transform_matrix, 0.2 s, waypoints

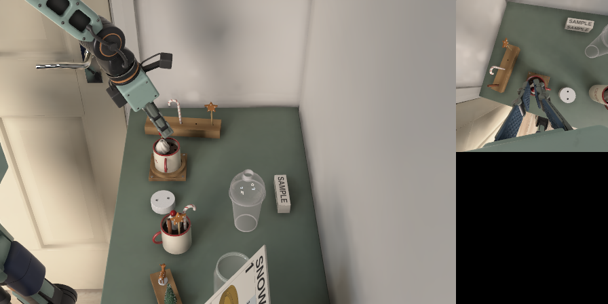R 407 283 987, 30 23 -93, 59 -81 -1, 11. Camera 632 -671 1842, -6 72 -69, 100 9 1
matrix: 0.754 0.586 0.295 0.407 0.541 -0.810 0.226 0.283 0.372 -0.010 -0.928 0.987; gripper: 0.011

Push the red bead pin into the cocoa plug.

matrix: 0.754 0.586 0.296 0.407 0.541 -0.810 0.226 0.282 0.372 -0.010 -0.928 0.983; gripper: 0.000
